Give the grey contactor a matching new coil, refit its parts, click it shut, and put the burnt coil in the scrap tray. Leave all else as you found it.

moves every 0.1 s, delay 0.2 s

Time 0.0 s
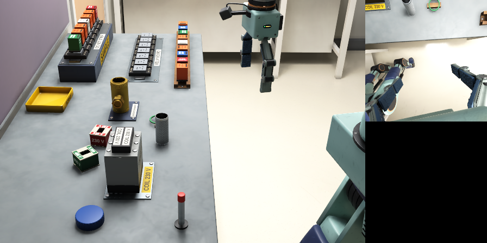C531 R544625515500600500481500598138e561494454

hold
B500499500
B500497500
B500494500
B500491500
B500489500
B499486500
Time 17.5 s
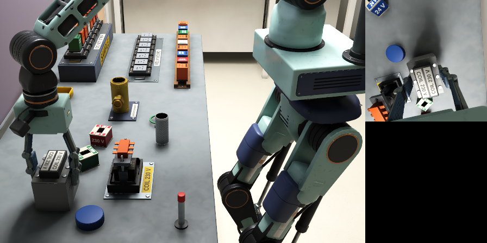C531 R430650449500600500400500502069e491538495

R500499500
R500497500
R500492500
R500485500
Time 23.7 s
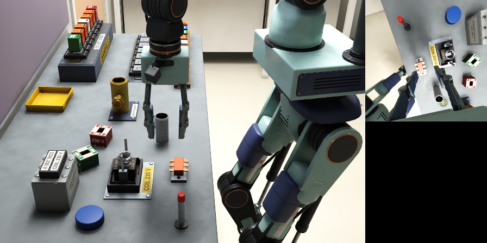C531 R486632468499600500400499501054e523494509

R464520490
R479530494
R492531497
R498526499
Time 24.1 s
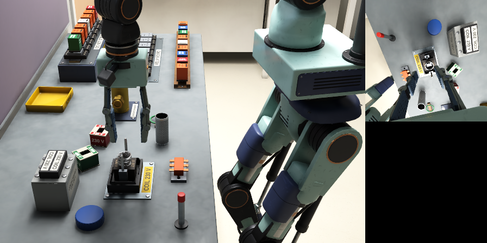C531 R466636462501600500400501501054e509506505

R500517501
R501511501
hold
R500501499
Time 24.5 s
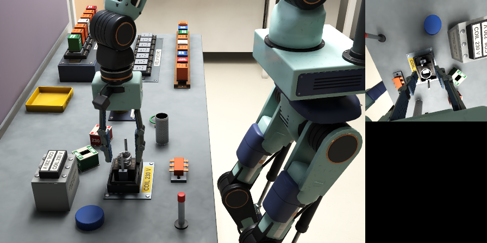C531 R465646462500600500400500501054e506510503

hold
R500500500500500500474
hold
hold
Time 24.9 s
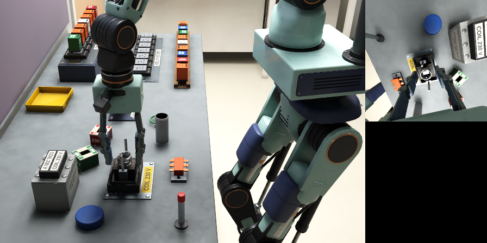C531 R465647462500600500400500501054e506510503

hold
hold
hold
hold
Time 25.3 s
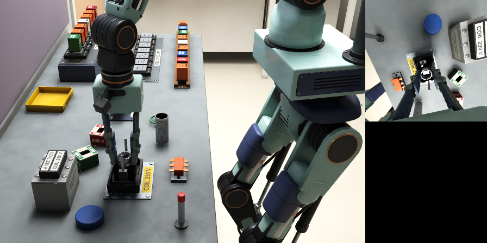C531 R465647462500600500400500501032e506510503

R500500500500500500494
hold
hold
hold
hold
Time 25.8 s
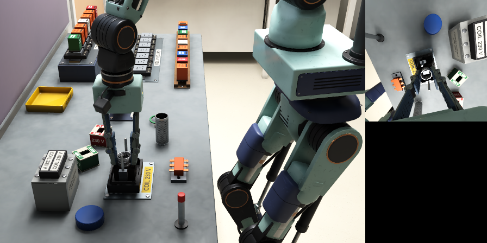C531 R465647462500600500400500501031e506510503

R500492500
R500483500
R501471499
R505465497
R521469489
